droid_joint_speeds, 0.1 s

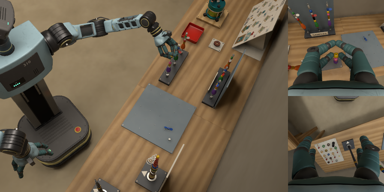R joints 129 33 -111 81 -59 97 134, 499 -172 1132, 0 0 -100, 0 100 0, 112, tips 19 -66 131, 19 66 131, -19 66 131, -19 -66 131. L joints -17 53 57 95 70 -71 71, 440 654 1026, 80 13 -59, 16 -99 0, 0, tips 19 6 130, 19 -7 130, -19 -13 131, -19 14 131. Torso joints 665. Base. Camera 966 -86 2239, -32 34 -88, 66 75 5

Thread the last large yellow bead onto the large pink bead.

[0.00, 0.00, 0.00, 0.00, 0.00, 0.00, 0.00, 0.00, 0.000, 0.000, 0.000, 0.000, 0.000, 0.000, 0.000, 0.000, 0.000, 0.000, 0.000, 0.000, 0.00, -0.03, -0.02, 0.01, -0.01, 0.03, -0.01, 1.00, 0.000, 0.000, 0.000, 0.000, 0.000, 0.000, 0.000, 0.000, 0.000, 0.000, 0.000, 0.000, 0.000, 0.000, 0.000, 0.00]
